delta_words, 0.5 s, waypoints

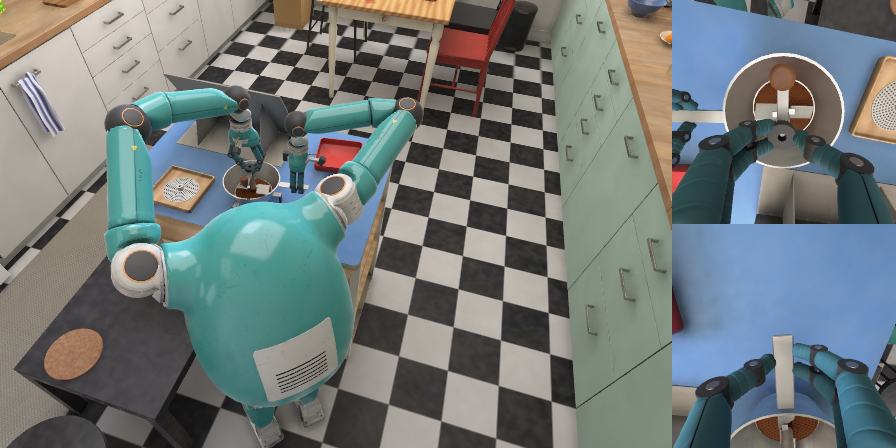R -86 945 970, -1 100 0, -12 0 -99, 16, tips 0 -17 144, 12 16 146, -12 16 146. L -242 885 992, 1 100 0, -99 1 17, 19, tips 0 18 144, 12 -18 146, -12 -17 146. Base. Camera 1031, 2 76 65, 100 -3 0

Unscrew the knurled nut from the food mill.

R right 0 tipaway 0 close 15t500529485i500477489m500477489 L near 2 ccw 25 open 5t500503500i500497500m500496500 B500500500
